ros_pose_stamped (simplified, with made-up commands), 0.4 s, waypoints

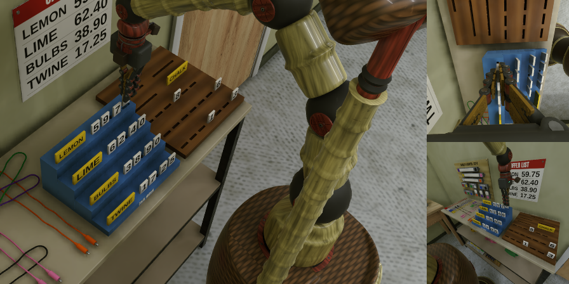R 596 66 182, 0 0 -100, -97 -22 0, 5. Camera -227 766 1302, 39 -52 -76, -66 -73 17
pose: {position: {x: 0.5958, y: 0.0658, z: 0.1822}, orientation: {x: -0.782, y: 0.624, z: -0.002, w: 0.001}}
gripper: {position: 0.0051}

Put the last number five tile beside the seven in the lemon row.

pose: {position: {x: 0.5965, y: 0.0666, z: 0.1713}, orientation: {x: -0.782, y: 0.623, z: -0.002, w: 0.001}}
gripper: {position: 0.0000}
